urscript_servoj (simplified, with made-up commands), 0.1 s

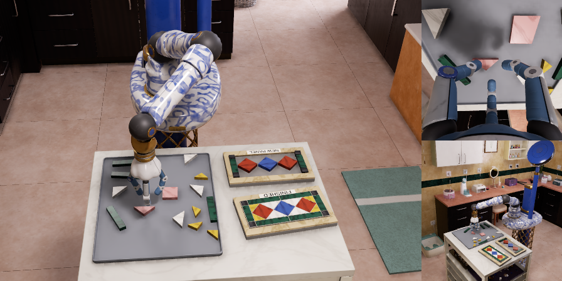R joints -31 62 -62 88 58 67 -102, 579 -56 889, -1 0 -100, 52 85 0, 42, tips 0 -29 147, 25 15 147, -25 14 147. Torso joints 547. Base. Camera 1767 32 2001, -79 6 -61, 7 100 1
servoj([-0.5429, 1.0830, -1.0906, 1.5403, 1.0179, 1.1739, -1.7841])
rq_move(179)
set_thumb([0.000, -0.029, 0.147])
set_index([0.025, 0.015, 0.147])
set_middle([-0.025, 0.014, 0.147])
set_torso([0.547])
set_base([0.000, 0.000, 0.0000])

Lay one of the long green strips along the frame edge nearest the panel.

servoj([-0.3659, 1.1528, -1.0620, 1.3778, 1.0291, 1.2031, -1.8088])
rq_move(180)
set_base([0.000, 0.000, 0.0004])
